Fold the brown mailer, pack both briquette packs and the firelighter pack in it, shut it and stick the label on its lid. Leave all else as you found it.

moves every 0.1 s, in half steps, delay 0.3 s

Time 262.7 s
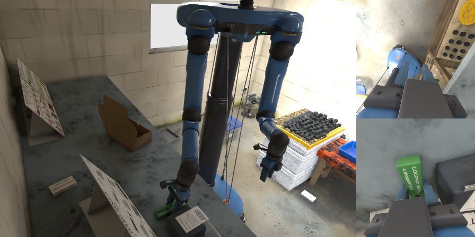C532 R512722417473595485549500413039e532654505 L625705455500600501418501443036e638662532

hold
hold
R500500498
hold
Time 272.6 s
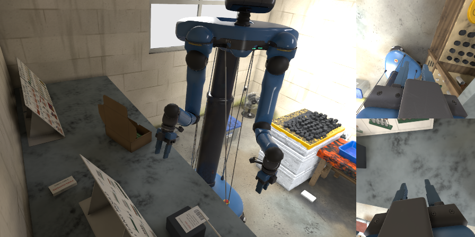C532 R496696475483593467425510566047e538684554 L625727455500600500418501443036e638682532

hold
hold
hold
R464490485490526494534 L494474516488500502500
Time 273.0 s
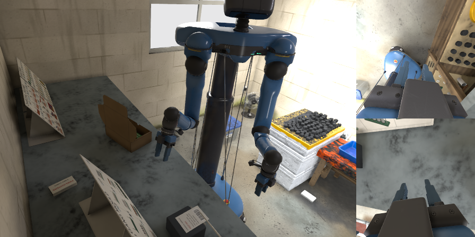C532 R496700475483593467425510566047e537690553 L625730455500600500418501443036e638688532

R427482467480554488500 L487446530478500504500
R413478464476562488500 L483438538474500506500
R411478466476562488500 L485444538476500506500
R409476468476562486500 L490466524486500502500
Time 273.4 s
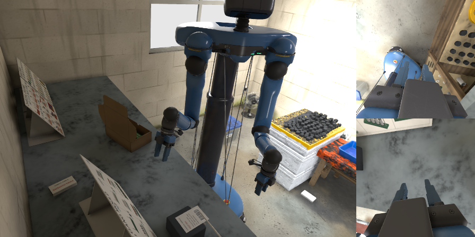C532 R493699473482592466431513571047e536690551 L625728456500600497418498444036e639688534

R411476466476562486500
R411478464476562486500 L500500498
R407478466476562486500 L500500498
R407476470476562484500
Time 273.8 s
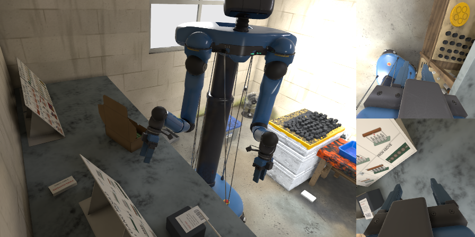C532 R474695466473587460472533590082e529690541 L622717463496598481418486445036e641690546

R407476472474562484500
R407476472474562484500
R409476472474560484500
R411476470474560484500
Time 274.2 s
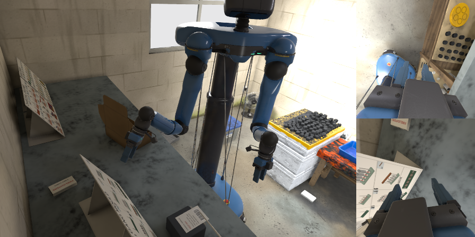C532 R454690458464584459520550585081e519687530 L622717463496598481418486445036e641690546

R413476469476560484500
R411478472476560482500
R411482472474562482500
R412490474474560482500
